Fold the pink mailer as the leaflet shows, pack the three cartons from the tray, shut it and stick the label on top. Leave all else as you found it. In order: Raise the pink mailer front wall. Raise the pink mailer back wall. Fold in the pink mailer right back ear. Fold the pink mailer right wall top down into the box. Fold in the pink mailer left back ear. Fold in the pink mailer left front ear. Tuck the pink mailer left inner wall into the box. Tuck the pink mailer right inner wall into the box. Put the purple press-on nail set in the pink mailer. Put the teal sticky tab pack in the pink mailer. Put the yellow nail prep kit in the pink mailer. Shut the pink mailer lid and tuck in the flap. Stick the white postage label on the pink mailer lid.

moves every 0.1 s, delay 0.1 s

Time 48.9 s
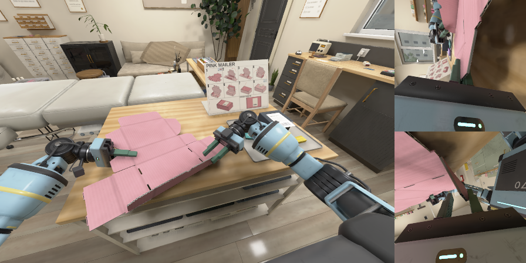C541 R507591326426532441561493421035e591585297 L440592334595528514470595511003e384585248 E486541

R493507488506515494500 L505506510533518517500
R493507489506516495500 L506506508534518516500
R493507491506515494500 L507507508534518514500
R493507494506513492500 L508508507535517513500
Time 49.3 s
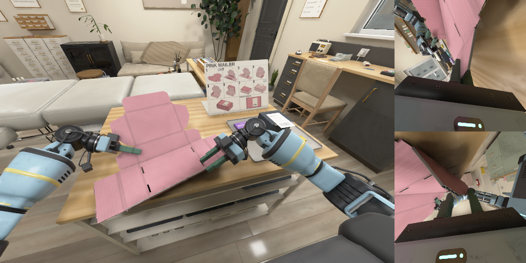C541 R503595321419543461541495409035e602587290 L442594338589544510460569561003e388581256 E486541

R491504499506510490500 L508510505536516512500
R490502504506507488500 L509511504537515510500
R490500508506505486500 L508509503534513507500
R489500509506504484500 L506507502527511504500
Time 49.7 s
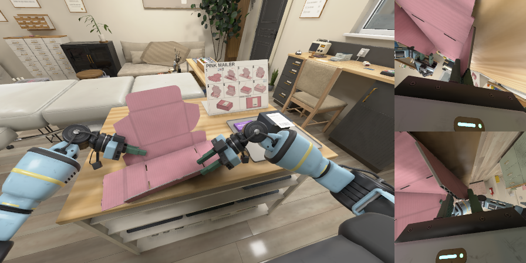C541 R499597321423559476528498404035e605583291 L446598341584551517468521592003e390582256 E486541

R491501512505503487511 L504505501517508502500
R493503517
R495505520500501498508 L502503499503502500500
R495506517 L502503499
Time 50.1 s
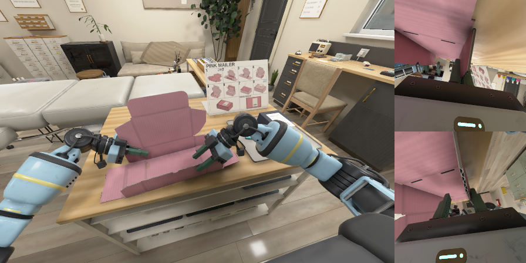C541 R496597327431571482525500403051e599579298 L446599342583551522474501597003e390584255 E486541

R497506511
R499503506
R505499501
R513495495
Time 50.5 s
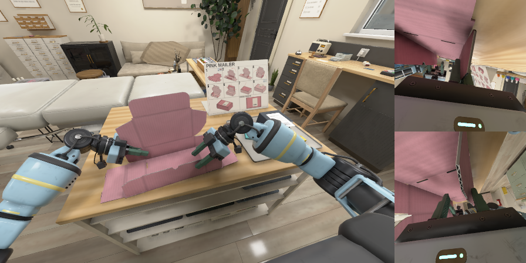C541 R496599330432571482524499403051e596579299 L446599342583551523473500596004e389585254 E486541

R523494491
R530495489
R532497491
R530500495
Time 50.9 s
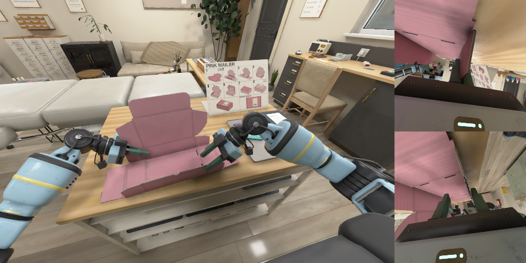C541 R506596326431571483524500403050e604578295 L447599342583550523474500597003e389585254 E486541

R522501499
R510501500
hold
hold
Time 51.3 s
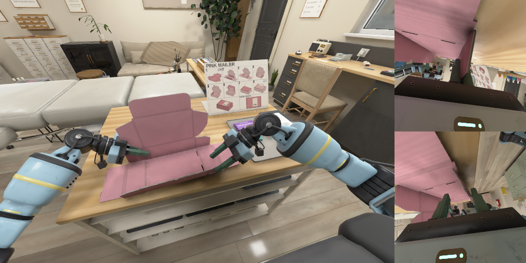C541 R513597325431571483524500403050e611576290 L447599342584550522474500597003e390585254 E486541

R503505503498498506491
R505510507497497513480
R504512513496497516500 L500503499500502500500
R497510519495497516500
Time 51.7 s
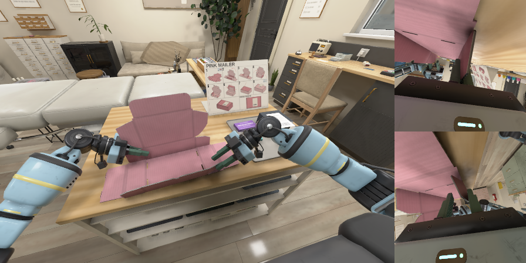C541 R514599327424561478527500404031e612578288 L447599342583551523474500597003e390585254 E486541

R483505519497498511500
R471500515
R464498506
R465500496
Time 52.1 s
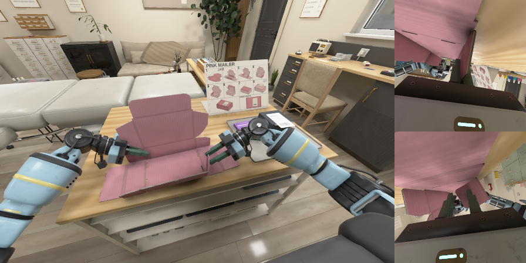C541 R508601333417550474530500405030e604584290 L447599341584550522475500597003e390585254 E486541

R476501489
R487501486
R496501490
R501501498499500501494
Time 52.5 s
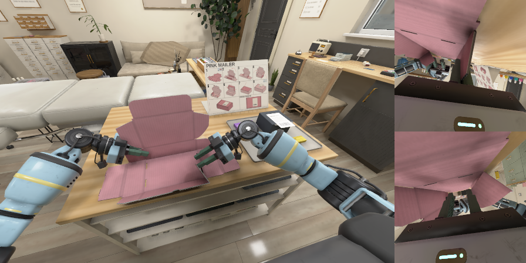C541 R497601329418550474530500405030e599586293 L447599341584550520476500597003e390585255 E486541

R511500508498500504500
R522499518498500506482
R534498531499500505500
R540498541499500503490
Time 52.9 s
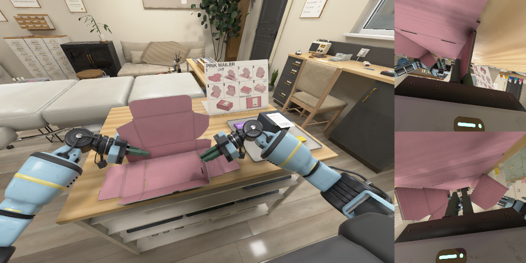C541 R503600334415545473530500405010e600587291 L447599341584550520476500597003e390584255 E486541

R535499549499500502500
R523500552
R505501547
R489503541500500500500
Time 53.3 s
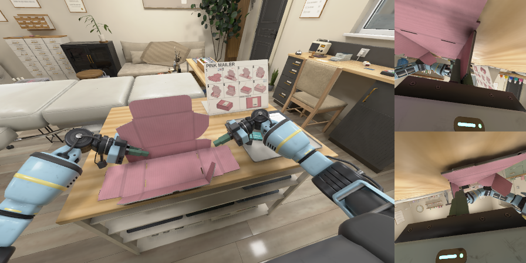C541 R517599355413541473530500405000e595582297 L447599341584550520476500597003e390584254 E486541

R480505532499500501500
R475506511499500504500
R472507489499500506500
R481505473499501505500
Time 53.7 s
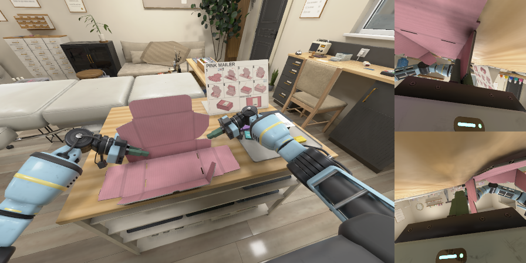C541 R508601364411537472530500405000e579578306 L447599341584550520476500597003e390584254 E486541

R491500466499501503500
R489499464499500502500
R479499468
R470499478
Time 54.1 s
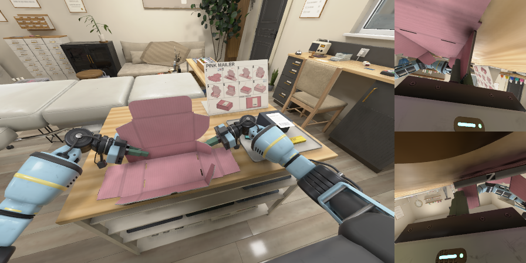C541 R502602350410533472530500405000e587587298 L447599341584550520477500597003e390584255 E486541

R467500489
R472500500
R483500510
R504497511
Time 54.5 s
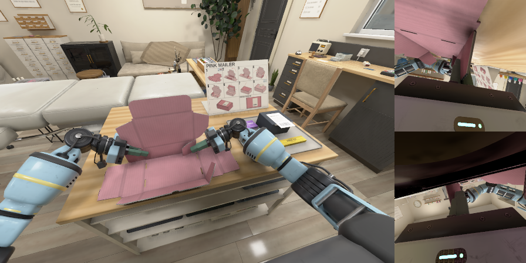C541 R490602347410533471530500405000e583590298 L447599341584550521476500597003e390584255 E486541

R523493506500500499500 L501502500
R542485504 L500501500501501498500
R553478503501501499500 L499499499502501495500
R556475501 L497496499503500492500
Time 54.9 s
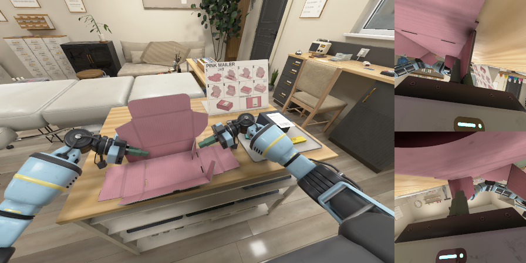C541 R502597350410534472530500405000e587587298 L447599341585548521476501597003e390585254 E486541

R556474499500500499510 L496494499503499489500
R558482497 L496495500502499490500
R560492496500499500521e533486486 L497497500502500493500
R556508494 L498499500502500496500
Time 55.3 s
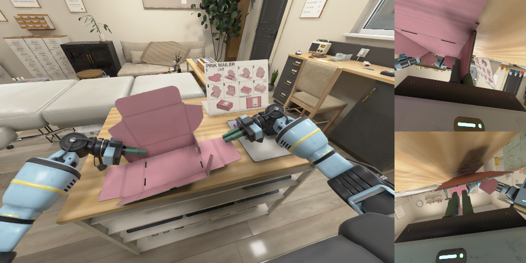C541 R528588349410535473529500404017e604581293 L445596341590537522476501597003e390587253 E486541

R548521491500499500520 L499501500
R523533487
R496536486
R472525485
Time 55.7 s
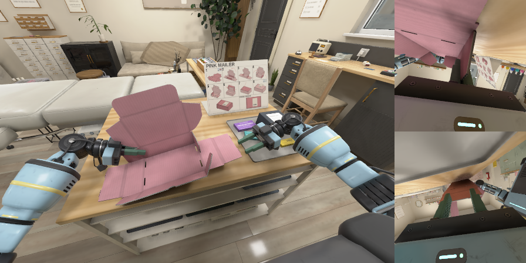C541 R543598344410534472530500405044e613580286 L445596341591535523476500597003e390588252 E486541

R461505486500500500512
R468488488505499498500 L500503500500500501500
R481478489511497496524 L501505501499500504500
R487477484520498497500 L503508501498500507500
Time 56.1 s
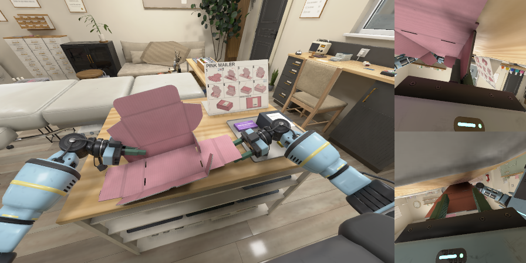C541 R530599338412538472532504405063e612584284 L445596341590537522476500597003e390588252 E486541

R485483475529500499529 L504509501498500509500
R483492469531502501500 L503508501499499509500
R480498467529503503514 L502507502499499507500
R477504469522506507500e519500472 L500504502
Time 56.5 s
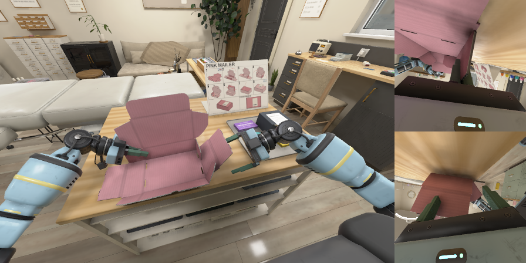C541 R523594328412547491531541414106e621580277 L447599341585548520477501597003e390585254 E486541

R474506473514510511500e512505474
R473505481507513511500 L499503502501498501500
R473502488502515510500e500508491
R478500493500512507500e498506498
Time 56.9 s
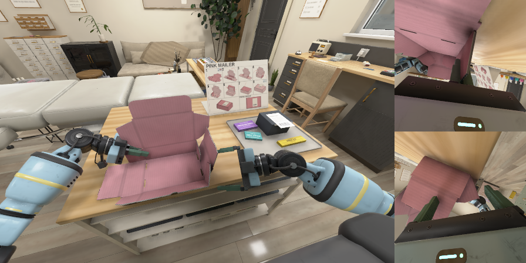C541 R511596318407534514510560420108e626582266 L447599341584550520477501597003e390584255 E486541

R487498497500506504494e496505501
R491496504499501501500
R492495510498498498491
R491494515499498495500
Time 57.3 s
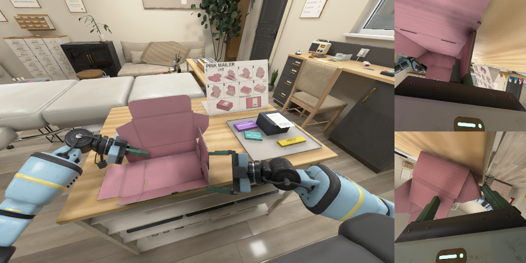C541 R506595318407530522500559419096e624585267 L447599341584550520476501597003e390585255 E486541

R491495518501499492491
R491496519502500491500 L500503500
R491497519502501491495
R492498516502501492500
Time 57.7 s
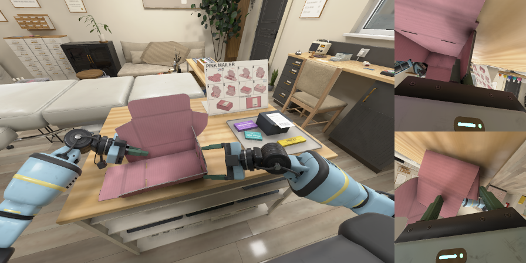C541 R502593325411540521508559420082e618586275 L446599342584549522475500597003e390585254 E486541

R493498512501501494500
R495498508501501497500
hold
R497500502
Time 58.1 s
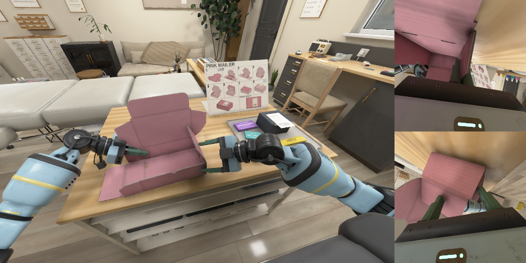C541 R501592329415547522512560421082e614586281 L446599342584549523473500596003e389585254 E486541

hold
R497500502501500501497
R494503500501495499500
R489507499501489497490
R486509497499487495500
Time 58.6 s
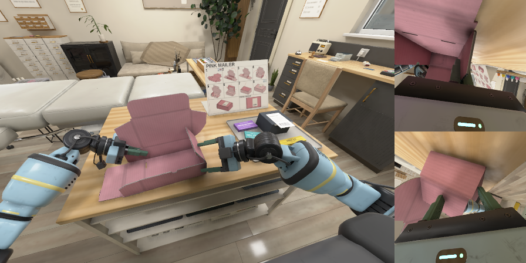C541 R500593328414549518517559421074e613586282 L446599342584550524473499596003e389585254 E486541

R486510496497489493495
R488511496495491492500
R492512497493491491524
R499512493493493484500
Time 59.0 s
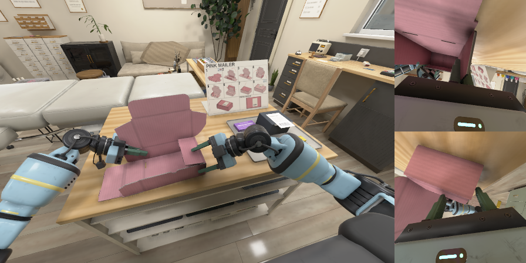C541 R496595327419558501536552422069e607585288 L445599342583550524473499596003e389585254 E486541

R506509488495495475529
R512504491504490468500
R515502499514482463500
R515501508523474464500
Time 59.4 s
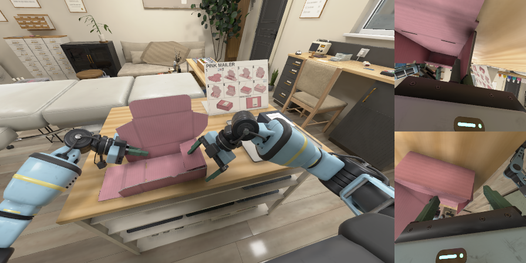C541 R498598323441581493557535426104e598578299 L446599342584550522475500597003e390585254 E486541

R512500515529468468480
R504500521530465476500
R495501525527464485460
R489504523520467491470
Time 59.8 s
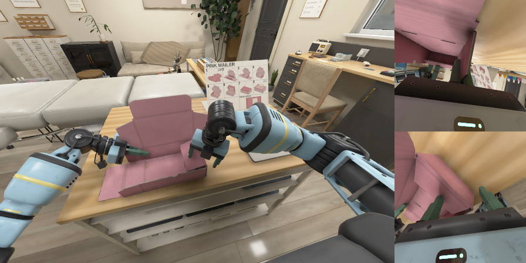C541 R503597331485597518596519480078e586565309 L447599342584550522475500597003e390585254 E486541

R485505519514470493480
R486507515511475492500
R490510511511481491500
R495509507508489493500
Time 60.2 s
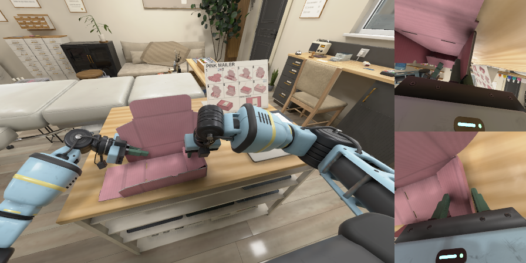C541 R498598338486594530597508521051e581562312 L447599342584550522475500597003e390585254 E486541

hold
hold
R500510507510505494496
R501517513518508490474
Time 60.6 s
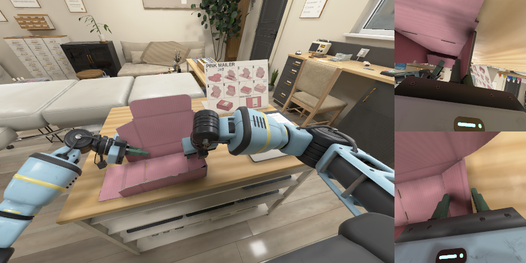C541 R497601340490592537596499530051e579561312 L447599342584550522475500597003e390585254 E486541

R502513512512504496500
R500507506502497505490
R501505504498496507490
R503504504498497506490
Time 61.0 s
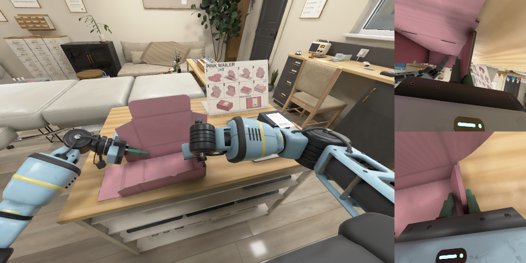C541 R498604344493586550596493527027e578562312 L446599342584550522474500597003e390585254 E486541

R502501502499497505490
R502501501499498503490
R501502501499499502490
R500502500500499500491
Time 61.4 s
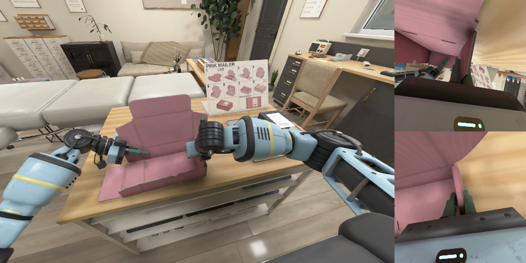C541 R499604344485587548596500530016e583563311 L446599342584550522474500597003e390585254 E486541

R499502500500499499492
R497502500500499500494
R497502500500499501495
R497502500500498501495
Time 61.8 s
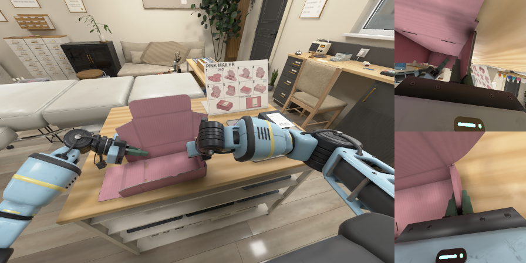C541 R499604345486587548596499529010e583563311 L446599342584550522474500597003e389585254 E486541

R497502500500498501497
R496505500500498502500
R496509501501498502500
R496512501502498502500
R496515501502498502507
